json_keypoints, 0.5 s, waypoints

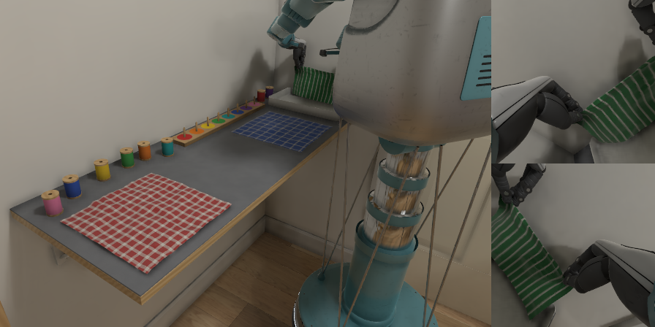R 504 -153 133, 20 -28 -94, 72 -61 33, 0, tips 15 37 124, 21 46 124, 5 44 124. L 666 -39 139, 20 -28 -94, -54 77 -34, 0, tips 15 -38 124, 22 -48 125, 4 -44 124. Base. Camera -620 702 461, 82 -33 -47, -36 -93 3
{"right": {"points": [480.4, -119.8, 245.4, 497.1, -146.9, 129.3, 511.5, -159.1, 135.9], "thumb": [15.4, 37.3, 123.8], "index": [21.2, 45.8, 124.1], "middle": [5.0, 44.5, 124.3]}, "left": {"points": [642.5, -4.9, 252.2, 660.6, -31.1, 136.0, 671.4, -46.4, 142.9], "thumb": [15.2, -38.0, 123.7], "index": [22.0, -47.9, 124.9], "middle": [3.9, -44.5, 124.2]}, "base": [0.0, 0.0, 0.000]}

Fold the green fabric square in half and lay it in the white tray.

{"right": {"points": [479.9, -118.0, 245.3, 495.8, -146.3, 129.3, 510.2, -158.4, 136.0], "thumb": [19.9, 71.9, 105.9], "index": [17.5, 23.4, 111.0], "middle": [5.0, 34.6, 118.2]}, "left": {"points": [644.9, -3.1, 251.4, 662.9, -28.7, 135.1, 674.4, -43.8, 142.0], "thumb": [20.3, -71.9, 105.8], "index": [17.2, -23.5, 111.1], "middle": [5.6, -34.2, 117.8]}, "base": [0.1, 0.0, 0.000]}
